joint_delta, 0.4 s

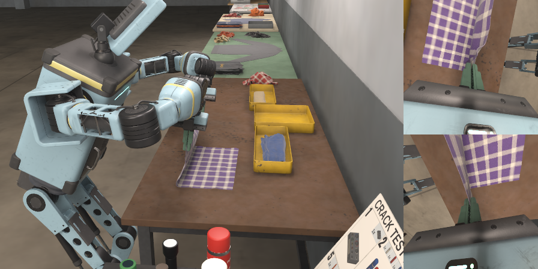R joints 123 36 -87 113 -75 96 -12, 416 -131 149, -14 0 -99, 99 0 -14, 2. L joints 114 61 -81 120 110 -75 -32, 416 190 140, -7 -45 -89, -100 1 7, 2. Torso joints 413. Base. Camera 633 -1402 701, -12 92 -37, 99 12 -1

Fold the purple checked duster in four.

R462455485349503520395498 L483429487380495464458498 T501 B500500500
